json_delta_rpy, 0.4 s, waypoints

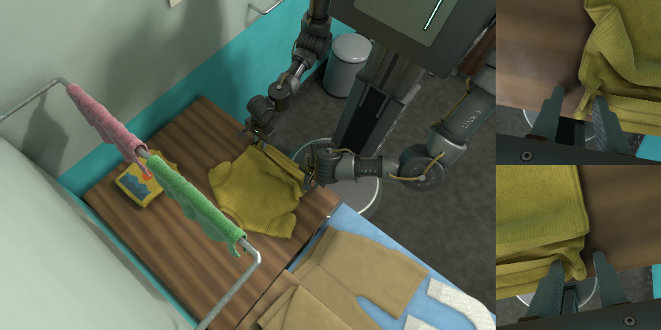R 349 -222 778, 0 0 -100, 1 -100 0, 32. L 350 29 778, 0 0 -100, 1 -100 0, 32. Base. Camera 854 218 1882, -32 -33 -89, -68 73 -2

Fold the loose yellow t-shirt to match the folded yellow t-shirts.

{"right": {"position": {"x": 15.1, "y": -16.5, "z": 62.9}, "rotation": {"roll": -1.2, "pitch": -3.5, "yaw": 9.3}}, "left": {"position": {"x": 14.4, "y": 17.7, "z": 62.8}, "rotation": {"roll": -0.7, "pitch": -3.5, "yaw": -9.3}}}
